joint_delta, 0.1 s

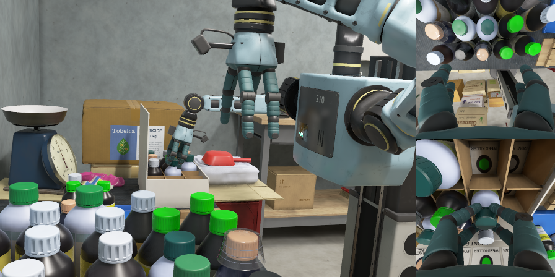R joints 116 113 -118 107 82 -73 -96, 366 -543 870, 28 2 -96, -3 100 1, 12, tips 19 -14 130, 19 14 130, -19 14 130, -19 -14 130. L joints 144 66 -111 111 -59 110 -44, 372 288 1137, 0 0 -100, 0 -100 0, 112, tips 19 66 131, 19 -66 131, -19 -66 131, -19 66 131. Torso joints 650. Base. Camera 570 913 1226, -21 -96 -18, -98 21 6

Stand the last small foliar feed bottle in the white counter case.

R498500498499499504500502t500498500i500502500m500502500r500498500
